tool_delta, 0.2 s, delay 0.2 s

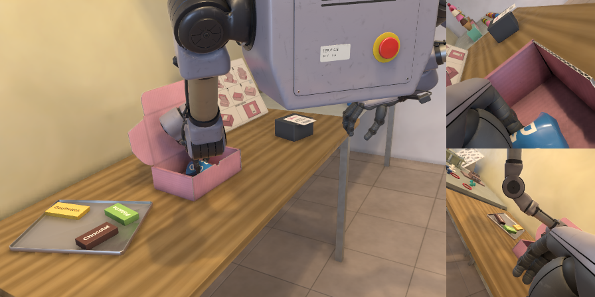R 355 405 1073, -34 94 -1, -94 -34 -4, 34, tips 15 22 125, 23 71 126, 5 71 125, -13 72 122, -33 72 109. L -104 581 1284, 0 100 0, -60 0 -80, 6, tips 14 -22 124, 20 -43 123, 5 -44 124, -12 -43 56, -28 -40 51. Base. Camera 1387, -2 37 93, 100 6 0

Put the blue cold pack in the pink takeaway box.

R500500500500500500501t500499500i500500500m500500500r500500500l500501501 L499500504500500500494t502483496i500505498m500505496r500500500l500500500 B500500500
